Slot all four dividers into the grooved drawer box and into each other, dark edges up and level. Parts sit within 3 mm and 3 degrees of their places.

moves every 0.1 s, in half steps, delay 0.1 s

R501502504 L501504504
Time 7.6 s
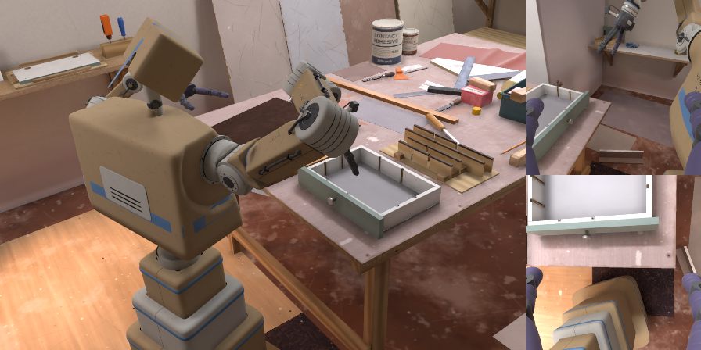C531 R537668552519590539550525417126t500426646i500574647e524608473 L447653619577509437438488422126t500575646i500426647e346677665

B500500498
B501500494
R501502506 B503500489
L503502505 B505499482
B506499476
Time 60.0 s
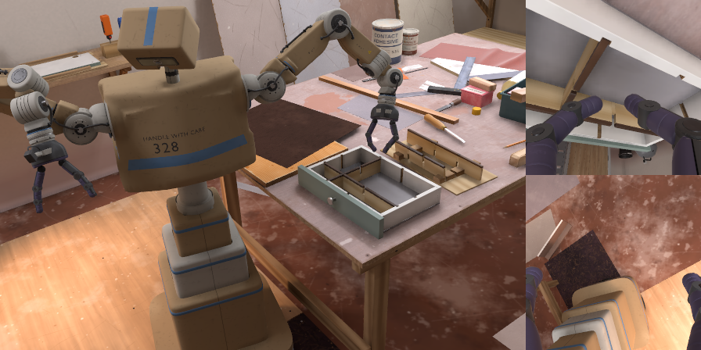C531 R366669518523590463403526501126t500426646i500574647e304608574 L586716643486589456595499468020t500518646i500482646e548618670

L552502521506460499500
L550504522506460499500
L550504522506460501500
L552504521506460501500
L552504521506460501500
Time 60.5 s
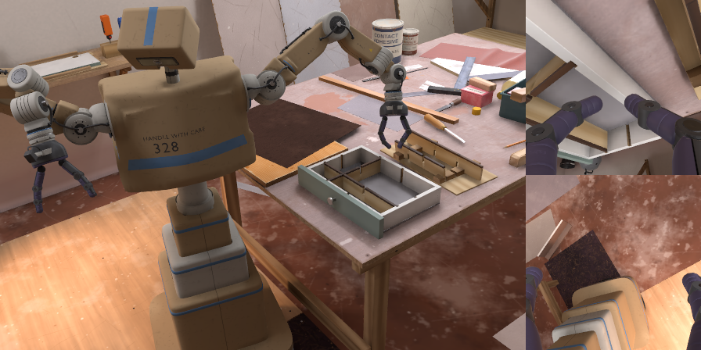C531 R366669518523590463403526501126t500426646i500574647e304608574 L598716647500591458600500500020t500518646i500482646e548621673

L552504521506462501500
L554504521506460501500
L551506519506460501500
L545508519504464501500
L541512518504470501500
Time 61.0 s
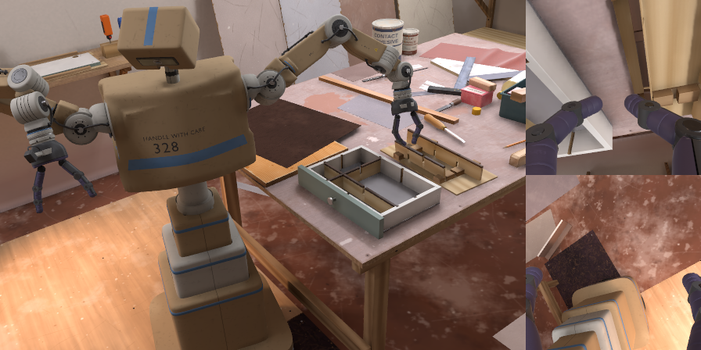C531 R366669518523590463403526501126t500426646i500574647e304608574 L612716652513593466593500537020t500518646i500482646e551625672

L534518515504476501500
L523522511502484502500
L514516507500492500500
L507510505500496500500
hold
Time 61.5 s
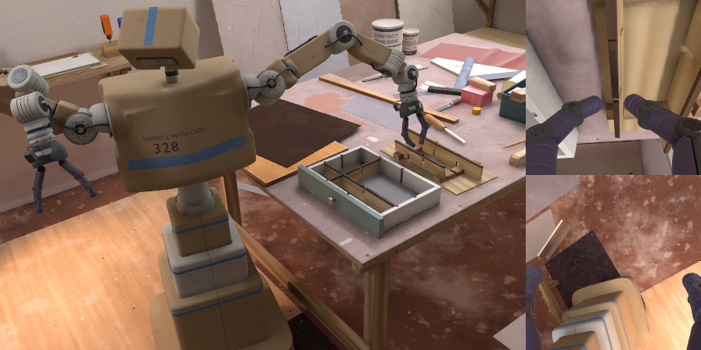C531 R366669518523590463403526501126t500426646i500574647e304608574 L617719654517594470587500549020t500518646i500482646e553628670

hold
hold
L503504505
hold
hold
L505504505
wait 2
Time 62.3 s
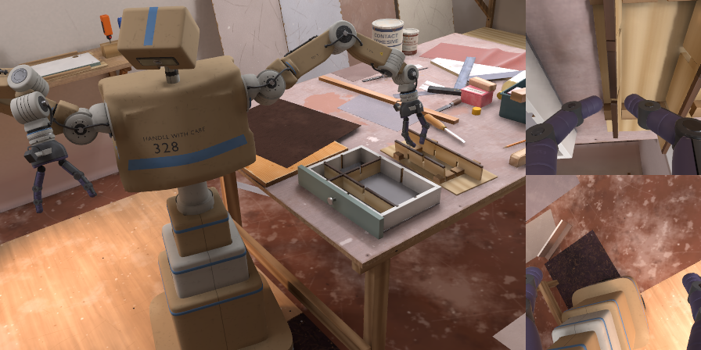C531 R366669518523590463403525501126t500426646i500574647e304608574 L617719654517594470587500549020t500518646i500482646e553628670

L505514503
L506526501
L508538498
L505542497
L506536499
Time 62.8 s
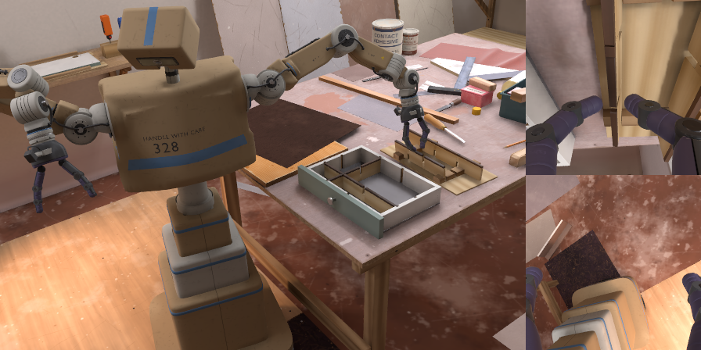C531 R366669518523590463403525501126t500426646i500574647e304608574 L617726653516594470587500549020t500518646i500482646e555632669

L507526503
L507520505
L507518505
L509516504
hold
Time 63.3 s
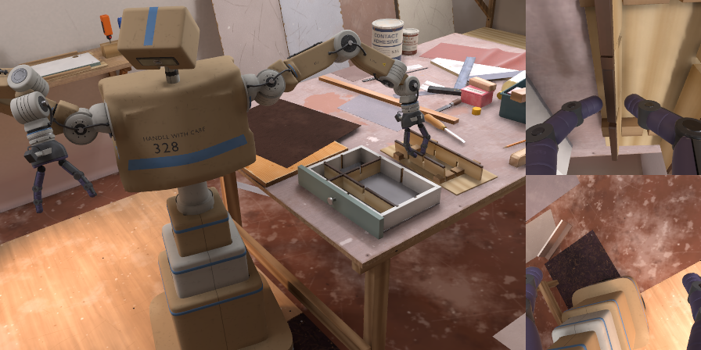C531 R366669518523590463403526501126t500426646i500574647e304608574 L619729653517594470587500549020t500518646i500482646e556636669

L505508505
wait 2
Lt500495500i500504500
hold
Lt500495500i500504500
Lt500495500i500504500
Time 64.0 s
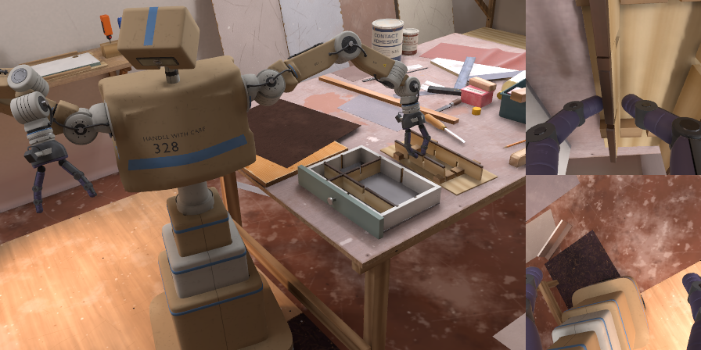C531 R366669518523590463403525501126t500426646i500574647e304608574 L619729653517594470587500549012t500514646i500485646e557636668

Lt500495500i500504500
Lt500495500i500504500
Lt500499500i500501500
Lt500489494i500518491
Lt500477486i500535478
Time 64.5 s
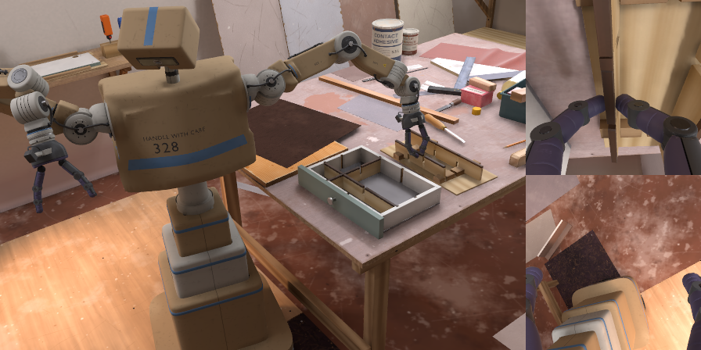C531 R366669518523590463403525501126t500426646i500574647e304608574 L619729653517594470587500549004t500509646i500489646e557636668

Lt500470479i500543467
Lt500471481i500542469
L503492503
L503476503i500542469
L503454505
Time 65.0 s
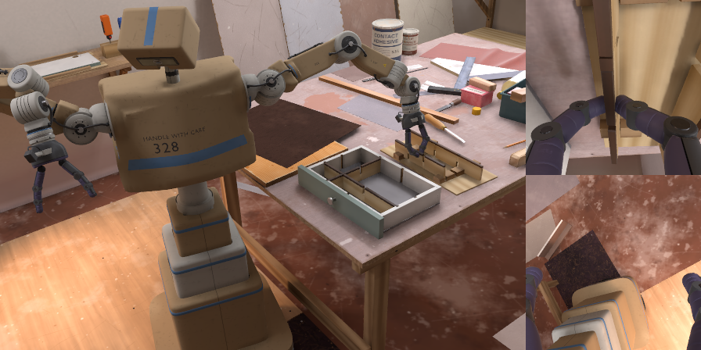C531 R366669518523590463403525501126t500426646i500574647e304608574 L619728653517594470587500549001t500507644i500490645e556634669

L503436505
L500418500498498500500
L493416495498492500500
L482438485498478502500
L472470475498468502500
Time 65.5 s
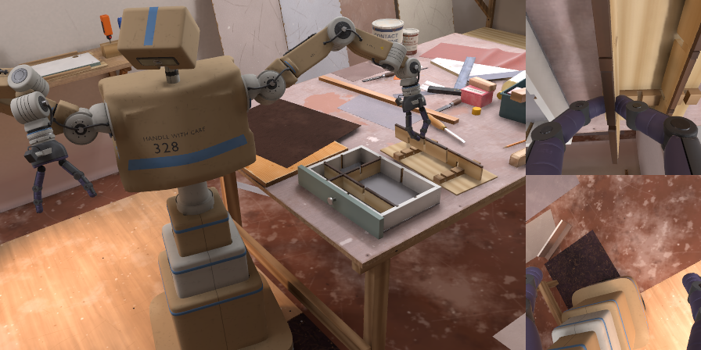C531 R365669518523590463403525501126t500426646i500574647e304608574 L617707651519594471583500555001t500507644i500490645e550620670

L466492468498464502500
L464498469498464502500
L465502471498462502500
L465504471498462500500
L464504469498462500500
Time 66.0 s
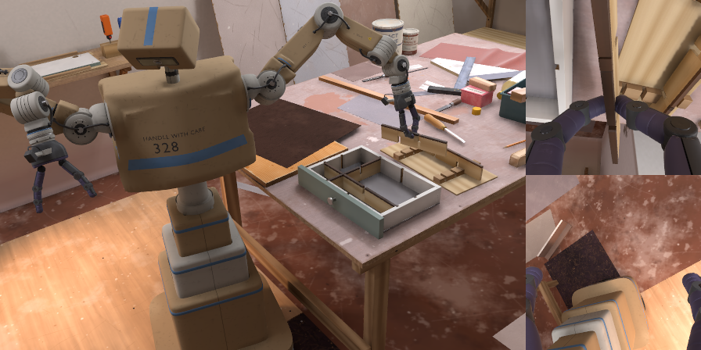C531 R366669518523590463403525501126t500426646i500574647e304608574 L608706643526594478563501578001t500507644i500490645e542613674

L466504468497464503500
L466504467497462503500
L466504468498462502500
L464504469498464502500
L466506468498464500500
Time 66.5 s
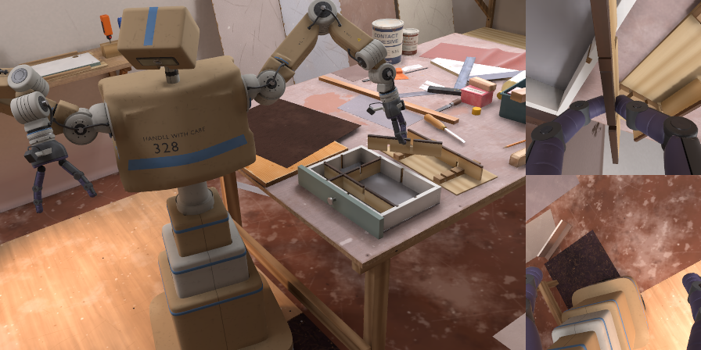C531 R366669518523590463403525501126t500426646i500574647e304608574 L598706634532594488530502595001t500507644i500490645e541611673

L466506468498462500500
L464506467498462502500
L464504469498462502500
L466506468498462500500
L466506468498462500500
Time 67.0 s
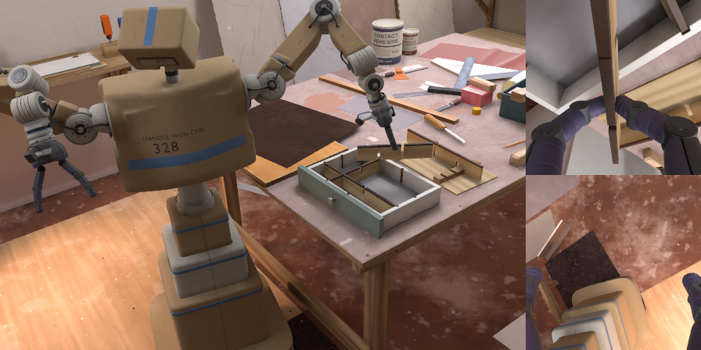C531 R366669518523590463403525501126t500426646i500574647e304608574 L588707625535594498496503600001t500507644i500490645e544609666

L466506468498462500500
L464506469496462501500
L465506471496462501500
L467508470498462502500
L469512472498464502500e518490416
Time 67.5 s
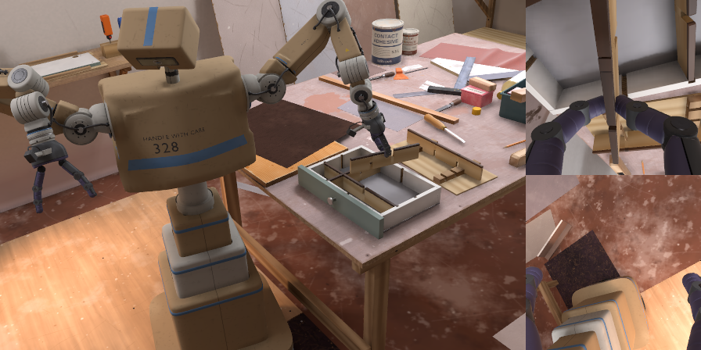C531 R366669518523590463403525501126t500426646i500574647e304608574 L579707617534594507466505594001t500507644i500490645e550609654

L474518475498468500500e515492421
L480522482498476500500e514500431
L488526492498486500500
L498526500498492500500
L503520503
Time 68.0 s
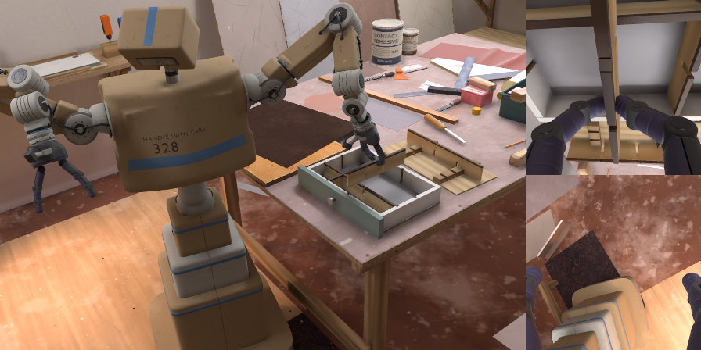C531 R366669518523590463403525501126t500426646i500574647e304608574 L573713611531594514446505584001t500507644i500490645e555611642

L503512503
hold
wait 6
L505500505
hold
L503500505
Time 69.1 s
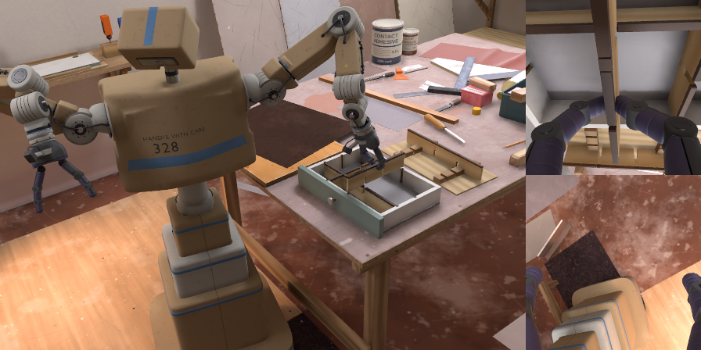C531 R366669518523590463403525501126t500426646i500574647e304608574 L573714611531594514446505584001t500507644i500490645e555612642

hold
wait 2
L506504507497500497500
L504506509492502493500t500473482i500543468
L504506507
L503506505
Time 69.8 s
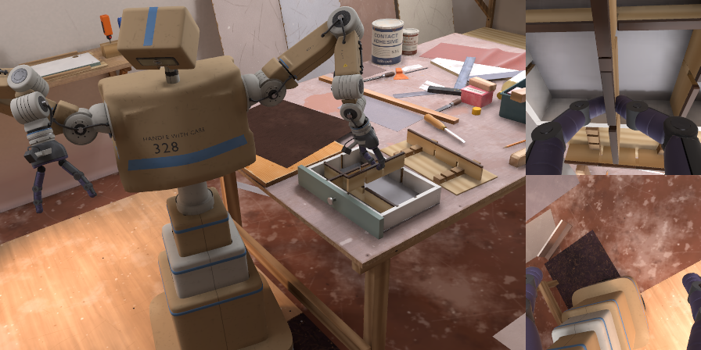C531 R366669518523590463403525501126t500426646i500574647e304608574 L573714612534593511447510584001t500507645i500490645e555612644

L505510505
L505512505
L503512505
L503512505
hold
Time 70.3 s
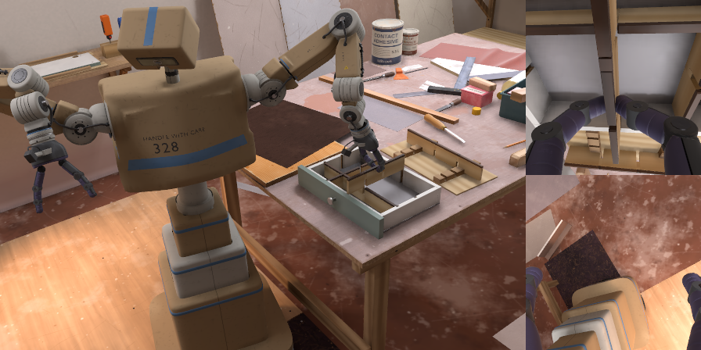C531 R366669518523590463403525501126t500426646i500574647e304608574 L574717612534593511447510584001t500507645i500490645e557614643

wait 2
L503502505
L503504505
L505508505
L505512505
L503512505
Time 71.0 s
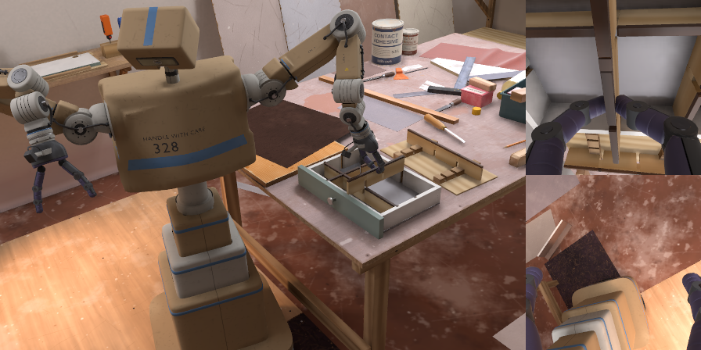C531 R366669518523590463403525501126t500426646i500574647e304608574 L574719611534593511447510584001t500507645i500490645e557615643

L503512505
L504512507
L504514507
L506514507
L505514505
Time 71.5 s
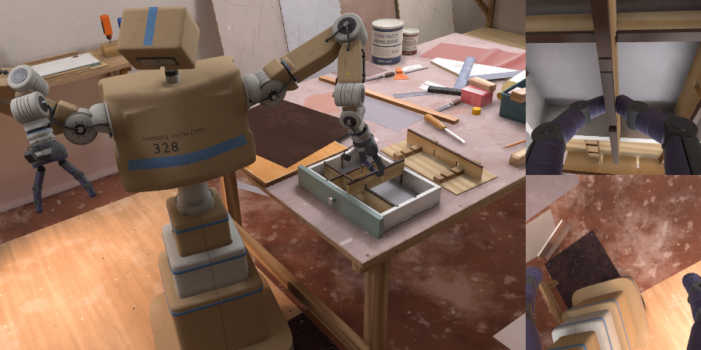C531 R366669518523590463403525501126t500426646i500574647e304608574 L574721612534593511447510584001t500507645i500490645e559618642

L503514505
L503512505
L505512505
L506512507
L504514507
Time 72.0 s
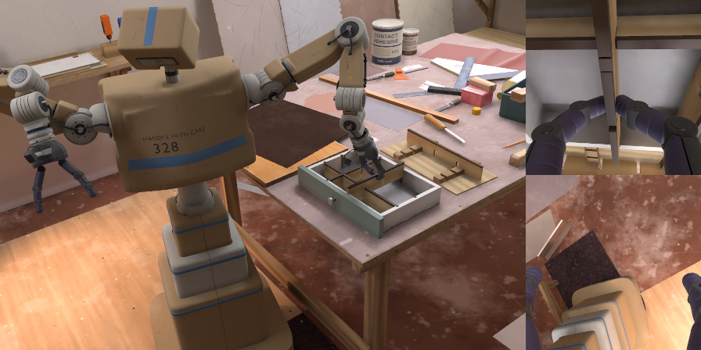C531 R366669518523590463403525501126t500426646i500574647e304608574 L574725612534593511447510584001t500507645i500490645e560620641

L504514507
L503512505
L503512505
L504512507
L506512507
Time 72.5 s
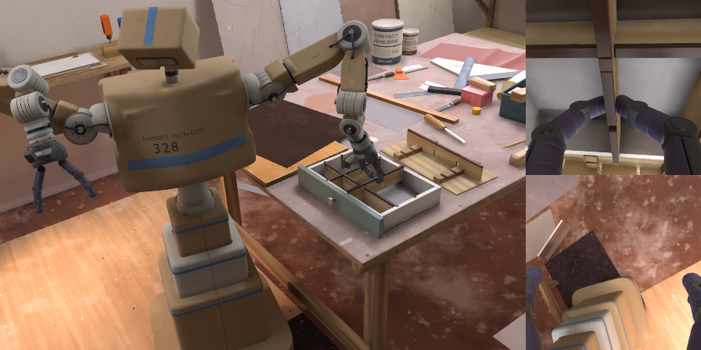C531 R366669518523590463403525501126t500426646i500574647e304608574 L574728612534593511447510584001t500507644i500490645e562623640

L506514507
L505514505
L505510505
L504506507
L504504507
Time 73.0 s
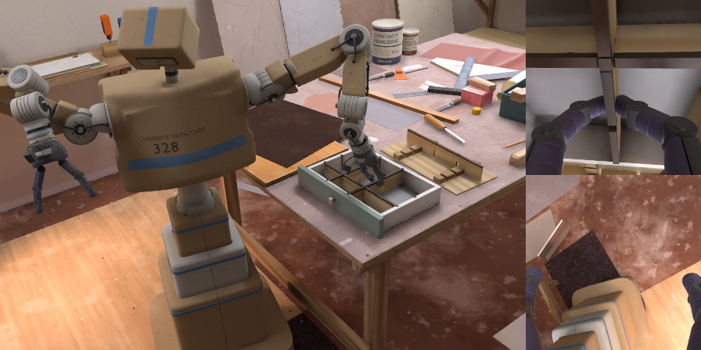C531 R366669518523590463403525501126t500426646i500574647e304608574 L574730611534593511447510584001t500507644i500490645e562625639

hold
hold
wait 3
L503502505
hold
hold
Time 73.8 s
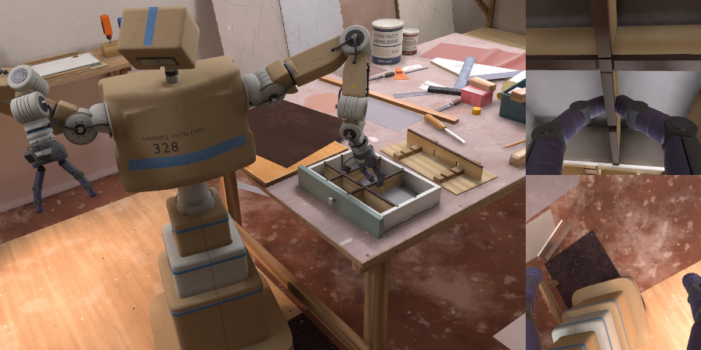C531 R366669518523590463403525501126t500426646i500574647e304608574 L574731611534593511447510584001t500508645i500490645e563625639

hold
Lt500484492i500527485
L505500505t500498499i500503499
Lt500502500i500498500
Lt500503500i500496500
Lt500507500i500495500
L504500507t500509500i500494500
Lt500506501i500496501
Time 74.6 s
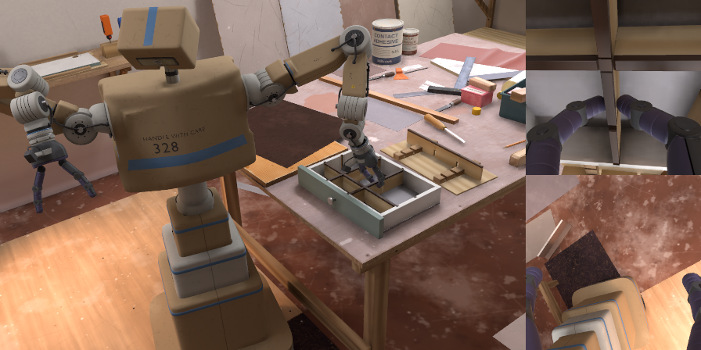C531 R366669518523590463403525501126t500426646i500574647e304608574 L574731611534593511447510584013t500514645i500485646e563625639

hold
L506494507
L506476507
L508456508498498500500
L518442517495490503500
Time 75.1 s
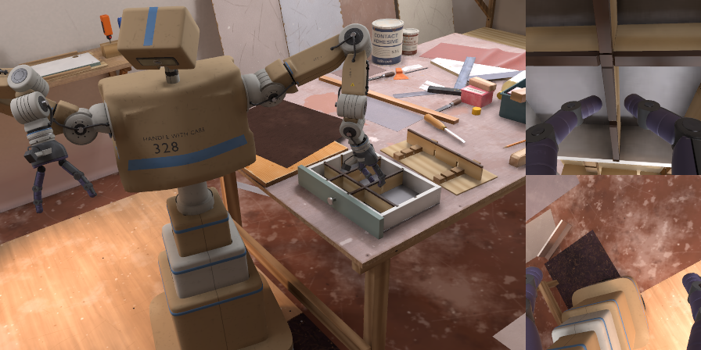C531 R366669518523590463403525501126t500426646i500574647e304608574 L574727611534593510447510584020t500518646i500482647e561621641

L531444528493482508500
L545460539490474510500
L557478545487470513500
L557492547484468512500
L555498545482468510500
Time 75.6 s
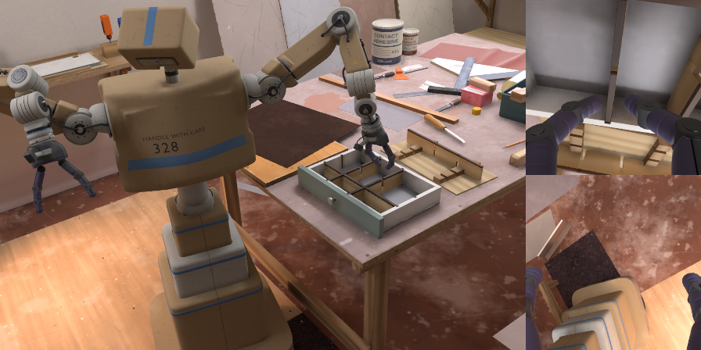C531 R366669518523590463403526501126t500426646i500574647e304608574 L584716620523597507429512569020t500518646i500482647e554614656

L557500547482466510500
L555502547483468508500
L557504547481468506500
L555504545481468506500
L555504547480466504500
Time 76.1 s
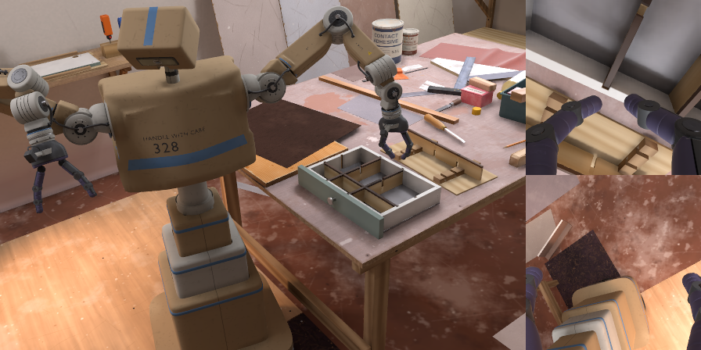C531 R366669518523590463403526501126t500426646i500574647e304608574 L597716630516599497412516545020t500518646i500482647e552617663

L555504547480466502500
L555504547480468502500
L556504549480468500500
L555504547481468498500
L557504547481468496500
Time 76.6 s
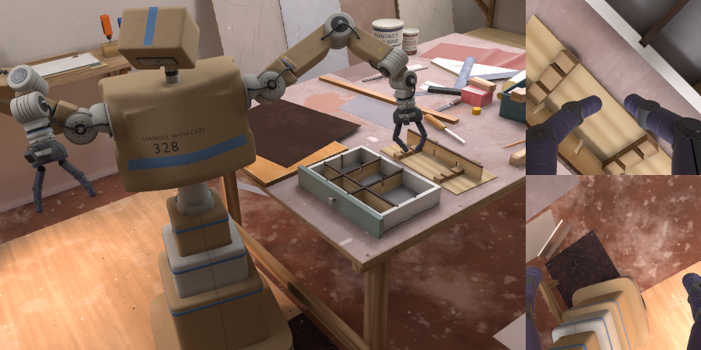C531 R366669518523590463403526501126t500426646i500574647e304608574 L611715641516597484403519514020t500518646i500482647e552624669

L555506547481468496500
L555504547481466496500
L557506547480466494500
L560506548480466492500
L560508550481468490500
